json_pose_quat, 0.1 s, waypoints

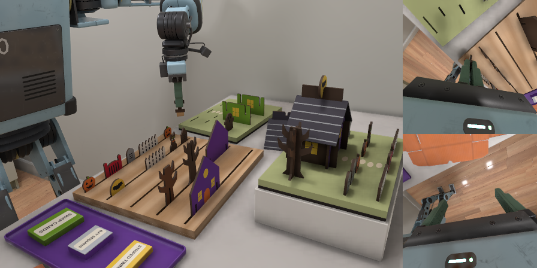R 310 -507 1057, 0 0 -100, 0 -100 0, 110. L 324 325 922, 0 0 -100, 74 -68 0, 4. Base. Camera 1026 -334 1235, -63 67 -40, 74 67 -5
{"right": {"position": [0.310, -0.507, 1.057], "rotation": [0.000, -1.000, 0.000, 0.000], "gripper": 0.110}, "left": {"position": [0.324, 0.325, 0.922], "rotation": [0.001, -0.916, -0.402, 0.002], "gripper": 0.004}, "base": [0.000, 0.000, 0.000]}

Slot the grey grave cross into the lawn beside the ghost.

{"left": {"position": [0.350, 0.401, 0.912], "rotation": [0.001, -0.753, -0.658, 0.000], "gripper": 0.000}, "base": [0.000, -0.001, 0.000]}
